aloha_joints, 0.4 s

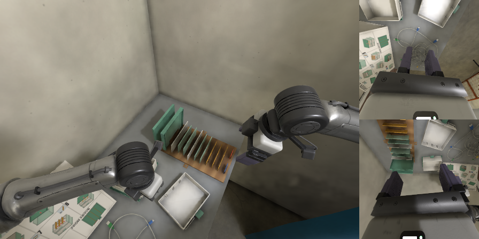R joints 63 73 -48 138 89 -92 12, 373 -291 424, 23 16 -96, -77 64 -7, 85. L joints 82 19 -89 114 82 -92 40, 404 0 316, 0 0 -100, -81 -58 0, 32. Torso joints 577. Base. Head -23 51. Camera 230 -30 821, 58 -25 -77, -39 -92 0
[1.432, 0.333, -1.554, 1.993, 1.438, -1.598, 0.705, 0.34, 1.106, 1.267, -0.839, 2.415, 1.561, -1.606, 0.207, 0.90, 0.577, 0.000, 0.000, 0.000, -0.404, 0.886]

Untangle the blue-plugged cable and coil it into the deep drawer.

[1.425, 0.333, -1.605, 2.028, 1.409, -1.558, 0.457, 0.34, 1.058, 1.238, -0.855, 2.413, 1.454, -1.509, -0.062, 0.90, 0.576, 0.000, 0.000, 0.000, -0.404, 0.886]
